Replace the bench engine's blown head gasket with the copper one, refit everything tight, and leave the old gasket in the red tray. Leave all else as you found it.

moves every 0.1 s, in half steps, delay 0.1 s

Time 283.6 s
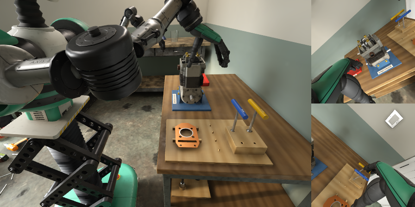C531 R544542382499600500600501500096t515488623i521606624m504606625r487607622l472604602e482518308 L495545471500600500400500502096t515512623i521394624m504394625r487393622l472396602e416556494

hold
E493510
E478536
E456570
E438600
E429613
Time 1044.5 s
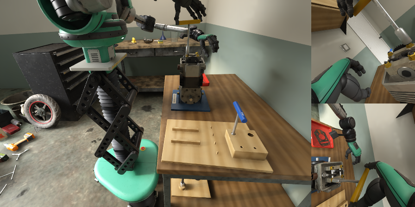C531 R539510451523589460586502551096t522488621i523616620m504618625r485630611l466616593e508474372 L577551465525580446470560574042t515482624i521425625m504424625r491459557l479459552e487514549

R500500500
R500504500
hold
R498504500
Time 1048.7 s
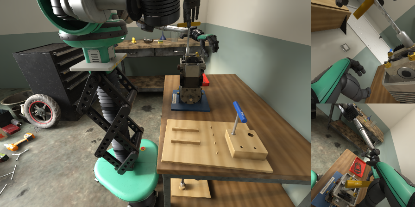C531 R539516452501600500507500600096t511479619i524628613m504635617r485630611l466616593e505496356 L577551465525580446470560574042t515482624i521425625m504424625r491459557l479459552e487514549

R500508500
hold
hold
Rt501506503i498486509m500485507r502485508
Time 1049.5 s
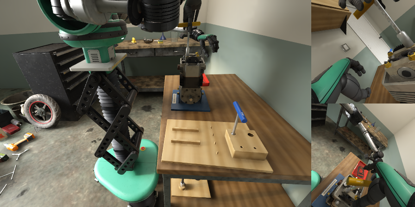C531 R539517452499600501503499600082t513508626i522601626m504610627r486606622l466616593e505497357 L577551465525580446470560574042t515482624i521425625m504424625r491459557l479459552e487514549

Ri502479503m499479502r497479503
Rt501511499i500479501m500479500r500479501
Rt501508498i499479499m501479498r502480499
Rt501507498i499487499m501480497r503480497
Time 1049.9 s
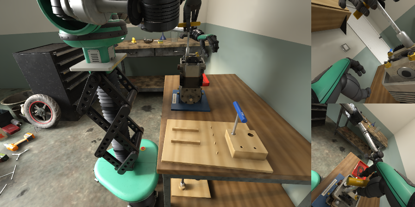C531 R539517452499600501503499600027t514532626i522567629m503581628r484578625l466616593e505497357 L577551465525580446470560574042t515482624i521425625m504424625r491459557l479459552e487514549

Rm501480495r503481496
Rm501481493r502481494
Ri500500499m501482492r502482492
Rm501484492r502483491
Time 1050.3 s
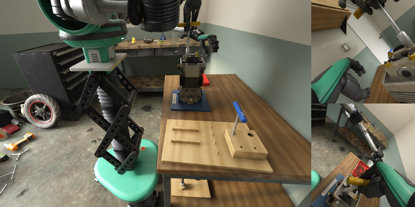C531 R539517452499600501503499600007t515536625i522560628m504556621r487554619l466616593e505497357 L577551465525580446470560574042t515482624i521425625m504424625r491459557l479459552e487514549

R500500498502506500500i500501500m501486493r503484490
R500500498502520500500t501507498i500505501m501486491r502485489
R500498496502534500500t503514496m500485489r503485489e490490477
R500498496502546498500t506522494i500503501m500485488r503486488
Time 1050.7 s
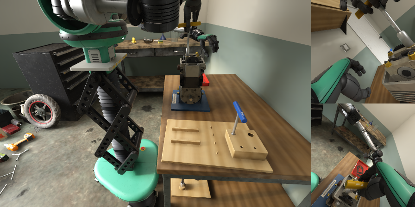C531 R539518452498600501510499599010t513529625i521560628m505549618r488546613l466616593e505497356 L577551466525580446470560574042t515482624i521425625m504424625r491459557l479459552e487514549

R500496496502548498500t507528491m502486488r500486488
R500496496500542498500t510534489i500498500m503486488r500485488
R500496494500530498500
hold
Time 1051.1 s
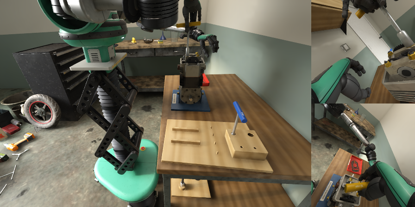C531 R539518453498600502536499593008t512531625i521560628m503550617r490548613l466616593e503495353 L577551465525580446470560574042t515482624i521425625m504424625r491459557l479459552e487514549

Rt506511499i500501500m502488494r500489495
Rt509516497r501487494
Rt511523494i501503501
R498498496t514531491i501504501m500486492r501486490
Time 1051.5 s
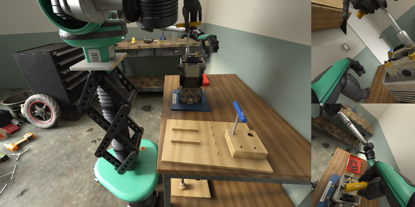C531 R539518453499600502537498593010t512529626i521558628m504549618r489549615l466616593e503495353 L577551465525580446470560574042t515482624i521425625m504424625r491459557l479459552e487514549

R502500500496512502500t516534488i500503500m500486489r503485489
R506504504494514506500t516535488i500499500m499485488
R506504502496518504500
R504502500498520502500
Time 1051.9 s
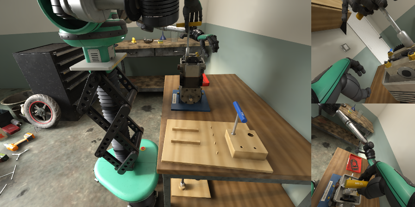C531 R540518454496600501540501592008t517532625i522560628m506551618r488546613l466616593e504494355 L577551465525580446470560574042t515482624i521425625m504424625r491459557l479459552e487514549

hold
hold
R500502498498510498500
hold
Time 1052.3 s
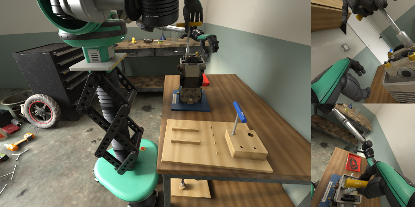C531 R540518454496600501543501590007t517533626i522560628m506551618r488546613l466616593e504494355 L577551465525580446470560574042t515482624i521425625m504424625r491459557l479459552e487514549

hold
hold
Rt498483499i498509501m502512502r498515507
Rt500467499m502511502r499515506
Rt505461499i499513501m503515505r499518507
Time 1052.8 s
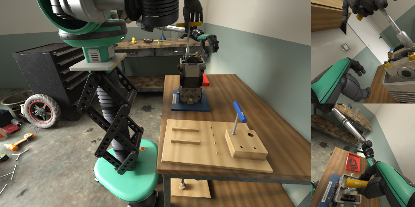C531 R540518453496600501544501590009t517532625i522561628m506551618r488549614l466616593e504494355 L577551465525580446470560574042t515482624i521425625m504424625r491459557l479459552e487514549

Rt504468498i500512501m502518507r500519505
Rt500478496i500512501m499519506r500519504
Rt496484495i500512500m497520504r500520502
Rt496490496i500513499m497521502r500520500
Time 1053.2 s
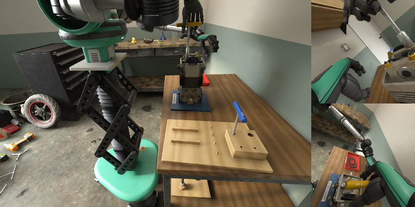C531 R540519453496600500547502588076t519486623i521576629m508578626r487578623l466616593e504494355 L577551465525580446470560574042t515482624i521425625m504424625r491459557l479459552e487514549

Ri500512499m498521500r500520499
Ri500512498m498521498r500520497
Rt499500500i501512498m499521496r499520495
Ri501512498m499521495r499520493
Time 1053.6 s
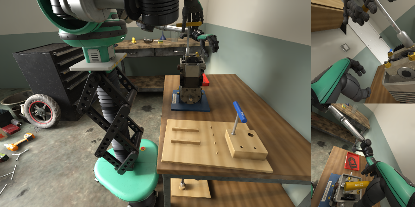C531 R540519453496600500547502588096t516478619i521589628m505605626r487604622l466616593e504494355 L577551465525580446470560574042t515482624i521425625m504424625r491459557l479459552e487514549

Ri501512497m499520493r499518492
Ri501513496m499515494r499514493
Ri501515494m500511495r499509495
R500494500i501514494m500507497r500505497
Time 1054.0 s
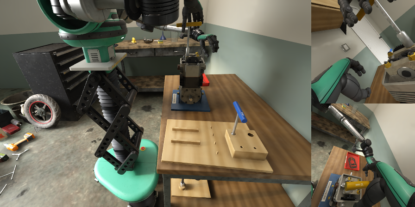C531 R540518453496600500547502588096t516479620i522603625m504627620r485625613l466616593e504494355 L577551465525580446470560574042t515482624i521425625m504424625r491459557l479459552e487514549

R500480500498504498500
R500466502496512496500r500501500
R496468504487530493500m500501500
R494478504479544488500i500502499e512446529
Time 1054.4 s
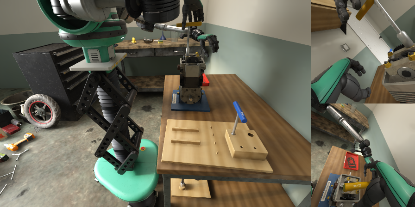C531 R540514453498600498552503585096t516479620i523615620m504634617r485630611l466616593e505490356 L577551465525580446470560574042t515482624i521425625m504424625r491459557l479459552e487514549

R494488506475552486500e513442539
R496490506475554484500e514440551
R496486506477556484500
R496490504475556484500
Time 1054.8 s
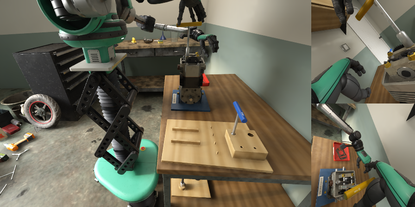C531 R540512454503599483576509565096t516479620i523617619m504635617r485630611l466616593e507481363 L577551465525580446470560574042t515482624i521425625m504424625r491459557l479459552e487514549

R496488506475554484500
R496492506475552486500e494430579
R496496504479546488500e485422569
R498500498483536489500e480428556
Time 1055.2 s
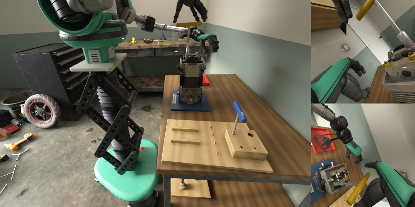C531 R539510454503594465595508530096t516479620i523617619m504635617r485630611l466616593e508470377 L577551465525580446470560574042t515482624i521425625m504424625r491459557l479459552e487514549

R500514494490520495500e486460529
R501520488496508498500e492482505
R501514490
R500506496
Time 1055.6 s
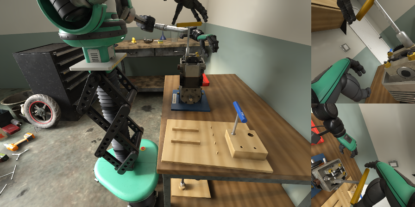C531 R539513452501590457599505513096t516479620i523617619m504635617r485630611l466616593e505460384 L577551465525580446470560574042t515482624i521425625m504424625r491459557l479459552e487514549

hold
hold
Rt500503501m500498501
Rt499514505m500484508
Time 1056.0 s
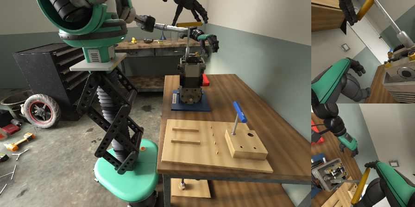C531 R539513452501590457599505513096t516479620i523617619m504635617r485630611l466616593e505460384 L577551465525580446470560574042t515482624i521425625m504424625r491459557l479459552e487514549

Rt499521505m500480509
Rm500482507
Rt499512500m500483505
Rt503510500m500479506
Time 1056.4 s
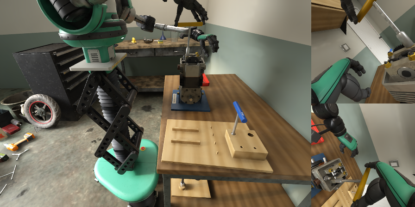C531 R539513452501590457599505513096t515491623i523617619m504623623r485630611l466616593e505460384 L577551465525580446470560574042t515482624i521425625m504424625r491459557l479459552e487514549

hold
hold
Rm502483505
Rt500510502m502484505
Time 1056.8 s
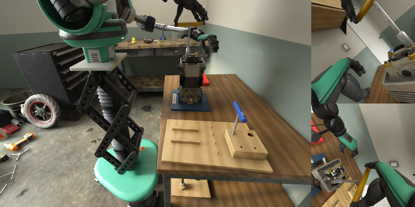C531 R539513452502590457599504513096t519491621i523617619m503620624r485630611l466616593e505460384 L577551465525580446470560574042t515482624i521425625m504424625r491459557l479459552e487514549

hold
hold
R494500498502490498500
R492500497502480496500
R492496497502482496500
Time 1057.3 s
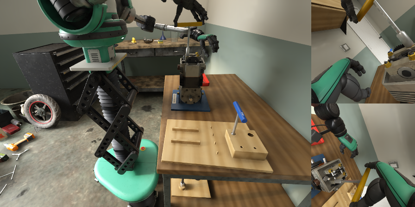C531 R539513452507591458598502520096t520490621i523617619m503620624r485630611l466616593e505460381 L577551465525580446470560574042t515482624i521425625m504424625r491459557l479459552e487514549

R496494498
R500488500
R500484500
R498476500
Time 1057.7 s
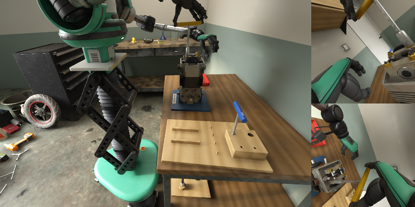C531 R538512452509591459597501523096t521490621i523617619m504619624r485630611l466616593e505460380 L577551465525580446470560574042t515482624i521425625m504424625r491459557l479459552e487514549

R500472498500498502500
R513478481500488500500
R527490460500476500500
R541500439500460500500
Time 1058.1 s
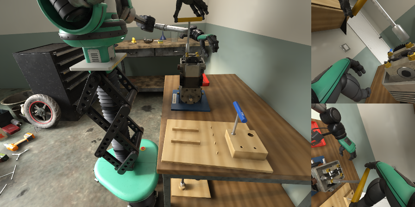C531 R541508449512591459595501531096t521489621i523617619m504618625r485630611l466616593e504459374 L577551465525580446470560574042t515482624i521425625m504424625r491459557l479459552e487514549

R550502426500452500500
R554502418500446500500e471528380
R554500418500446500500e461530383
R554498418500446500500
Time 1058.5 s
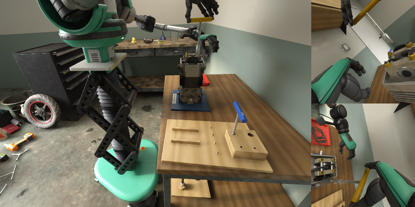C531 R550508436523591465581502558096t521489621i523617619m504618625r485630611l466616593e501463357 L577551465525580446470560574042t515482624i521425625m504424625r491459557l479459552e487514549

R554502420500446500500
R556506417500446500500
R560514415500450500500
R558532415500458500500
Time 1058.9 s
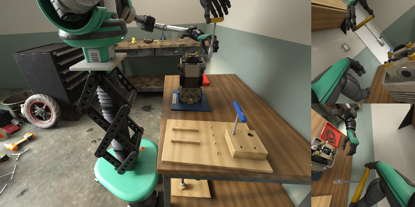C531 R562509420534591477554501584096t521489621i523617619m504618625r485630611l466616593e493471339 L577551465525580446470560574042t515482624i521425625m504424625r491459557l479459552e487514549

R554550418500466500500
R550564422500474500500
R548568424500478498500
R544572426500480498500e489536487
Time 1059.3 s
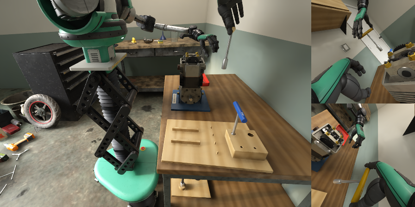C531 R575521402539591486533500594096t521489621i523617619m504618625r485630611l466616593e487483330 L577551465525580446470560574042t515482624i521425625m504424625r491459557l479459552e487514549

R544572426500482500500
R547570428500482500500
R547572428498482500500
R546570426498480498500
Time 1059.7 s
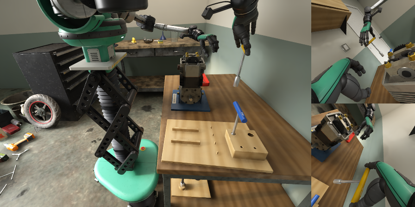C531 R583534390540591491523499597096t521489621i523617619m504618625r485630611l466616593e487488330 L577551465525580446470560574042t515482624i521425625m504424625r491459557l479459552e487513549

R542572426500480498500
R530574423500482498500
R516574421500486500500
R502574418498488500500
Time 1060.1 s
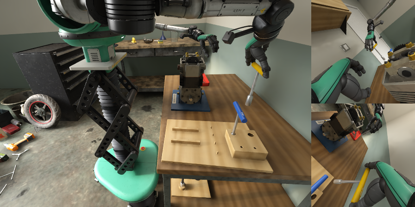C531 R591551373541591497509499600096t521489621i523617619m504618625r485630611l466616593e490499334 L577551465525580446470560574042t515482624i521425625m504424625r491459557l479459552e487513549

R494572418498488500500
R491568431498490498500
R492562448500492498500
R496550470e509518511
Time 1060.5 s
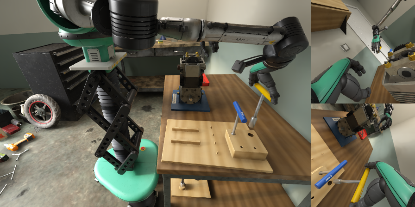C531 R590563360542591499503500600096t521489621i523617619m504618625r485630611l466616593e490504336 L577551465525580446470560574042t515482624i521425625m504424625r491459557l479459552e487513549

R499538490e511510511
R500520498
hold
hold
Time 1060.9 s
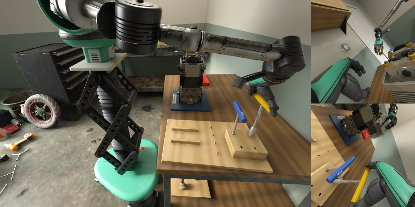C531 R590570357542591500502500600096t521489621i523617619m504618625r485630611l466616593e492507338 L577551465525580446470560574042t515482624i521425625m504424625r491459557l479459552e487514549

hold
hold
R502496506
R505494510502500498500
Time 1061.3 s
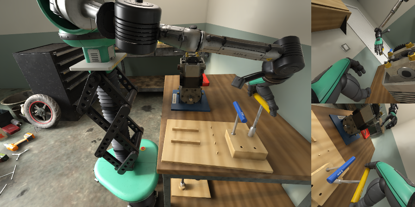C531 R590570358542591499502500600096t521489621i523617619m504618625r485630611l466616593e492507338 L577551465525580446470560574042t515482624i521425625m504424625r491459557l479459552e487514549

hold
hold
R500500500
R500502500
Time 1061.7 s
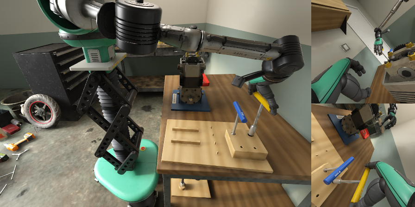C531 R590570359543590500502499600096t521489621i523617619m504618625r485630611l466616593e492507339 L577551465525580446470560574042t515482624i521425625m504424625r491459557l479459552e487514549

hold
R498502500
hold
hold
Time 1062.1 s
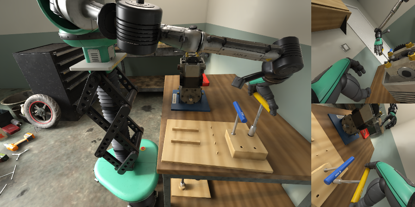C531 R590571359543590500502499600096t521489621i523617619m504618625r485630611l466616593e492507339 L577551465525580446470560574042t515482624i521425625m504424625r491459557l479459552e487514549

R500498500
hold
hold
hold
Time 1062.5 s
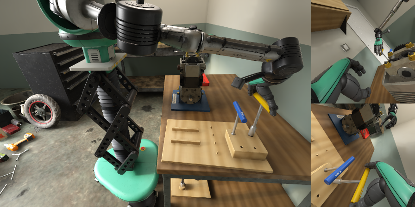C531 R590571359543590500502499600096t521489621i523617619m504618625r485630611l466616593e492507339 L577551465525580446470560574042t515482624i521425625m504424625r491459557l479459552e487514549

R498498500500502498500
R498500500
R498504500
R500506502
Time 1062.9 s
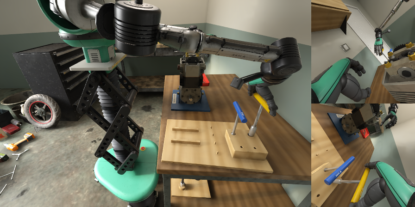C531 R590571359544590500503499600096t521489621i523617619m504618625r485630611l466616593e491508338 L577551465525580446470560574042t515482624i521425625m504424625r491459557l479459552e487514549

R500506500
hold
hold
hold
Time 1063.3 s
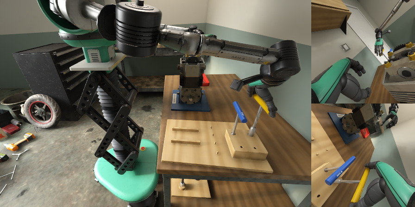C531 R590572359544590500503499600096t520489621i523617619m504618625r485630611l466616593e491508339 L577551465525580446470560574042t515482624i521425625m504424625r491459557l479459552e487514549

R498518500
R498536500
R498546500
R500538500
R500526500
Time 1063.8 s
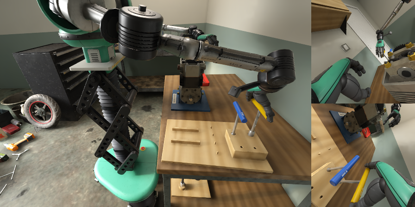C531 R590578359544590500503499600096t520489621i523617619m504618625r485630611l466616593e492511341 L577551465525580446470560574042t515482624i521425625m504424625r491459557l479459552e487514549

hold
hold
hold
hold
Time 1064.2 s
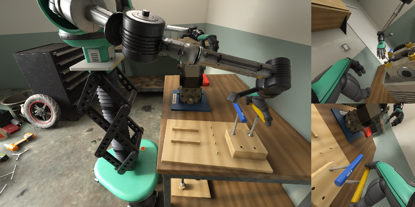C531 R590581359544590500503499600096t520489621i523617619m504618625r485630611l466616593e493512343 L577551465525580446470560574042t515482624i521425625m504424625r491459557l479459552e487514549

hold
Rt502497501m500510497
Rt506495501m500517492
Rt508495500m500520489
Rt501497500
Rt491500500m500502499
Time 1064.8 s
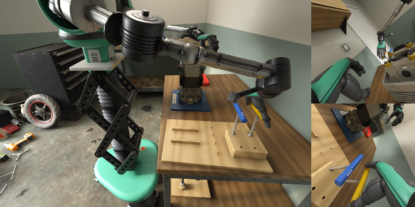C531 R590581359544590500503499600096t527484622i523617619m504637616r485630611l466616593e493512343 L577551465525580446470560574042t515482624i521425625m504424625r491459557l479459552e487514549

Rt489501500m500497502
Rt491501500m500496502
hold
hold
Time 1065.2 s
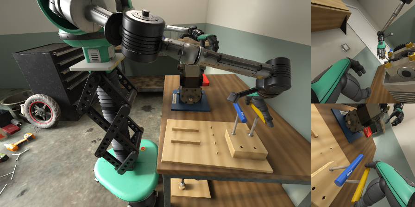C531 R590581359544590500503499600096t516484622i523617619m504636617r485630611l466616593e493512343 L577551465525580446470560574042t515482624i521425625m504424625r491459557l479459552e487514549

hold
R500496500
R500490500
R500480500
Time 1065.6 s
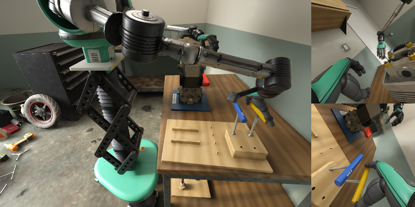C531 R590581359544590500503499600096t514485622i523617619m504635617r485630611l466616593e493512343 L577551465525580446470560574042t515482624i521425625m504424625r491459557l479459552e487514549

R500472500
R500462500
R496456500
R478466504500504502500
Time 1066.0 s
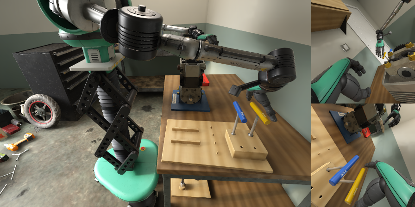C531 R590575359544590500503499600096t514485622i523617619m504635617r485630611l466616593e492510341 L577551465525580446470560574042t515482624i521425625m504424625r491459557l479459552e487514549

R456484507498508504500e451482442
R439496511498510506500e445482438
R437496513500508506500e444480446
R443494513500508504500
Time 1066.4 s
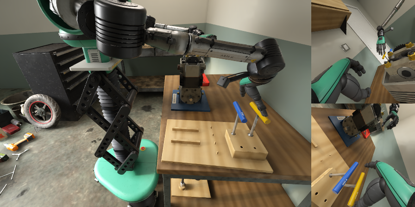C531 R581572360541591496508500600096t514485622i523617619m504635617r485630611l466616593e484507330 L577551465525580446470560574042t515482624i521425625m504424625r491459557l479459552e487514549

R455494510500506504500
R472496506
R490500503500502502500
hold
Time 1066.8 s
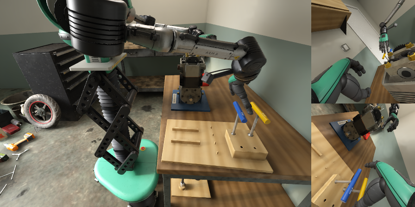C531 R573571362539592495512501599096t514485622i523617619m504635617r485630611l466616593e476504324 L577551465525580446470560574042t515482624i521425625m504424625r491459557l479459552e487514549

hold
hold
hold
Rt500495498
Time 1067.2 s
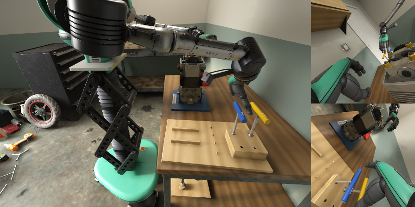C531 R574571362539592495512501599096t514485622i523617619m504635617r485630611l466616593e476504324 L577551465525580446470560574042t515482624i521425625m504424625r491459557l479459552e487514549

Rt501494498
hold
Rt501498499
hold
hold
